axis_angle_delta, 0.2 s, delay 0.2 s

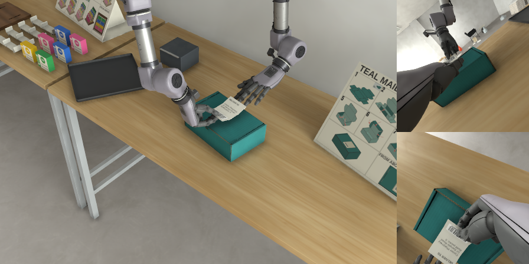R -66 -64 931, -6 92 -38, 22 -36 -91, 0, tips 15 41 124, 21 54 125, 5 51 126, -12 42 57, -28 39 52. L -129 134 879, 7 -27 -96, -23 93 -28, 28, tips 56 -104 74, 30 -141 101, 5 -153 102, -20 -145 98, -44 -122 86. Base. Camera 963 -627 1915, -67 33 -67, 44 90 0

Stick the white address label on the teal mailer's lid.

right position: 0.0 0.0 0.0; gripper: 0.0; thumb: 0.1 0.8 -0.3; index: 0.0 -0.4 -0.1; middle: 0.0 -0.5 -0.2; ring: 0.0 -0.1 0.1; little: 0.0 -0.1 0.1
left position: -0.4 1.9 -0.1; rotation: 0.14 0.18 -0.97 0.4; gripper: 2.8; thumb: 0.0 0.0 0.0; index: 0.0 -0.3 -0.4; middle: 0.0 0.0 0.0; ring: 0.0 0.1 0.0; little: 0.0 0.1 -0.1
base: 0.0 0.0 0.0
